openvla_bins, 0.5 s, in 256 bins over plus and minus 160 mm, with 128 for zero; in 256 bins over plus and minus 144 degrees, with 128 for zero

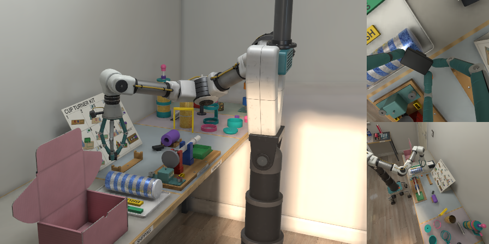R -273 120 2086, -2 95 30, -5 -30 95, 39, tips 0 -50 200, 12 7 200, -12 7 200. Base. Camera 869, 0 -96 -30

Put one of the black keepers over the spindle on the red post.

213 91 160 128 104 120 36 128 128 128 128 128 128 128 128 128 128 128 128
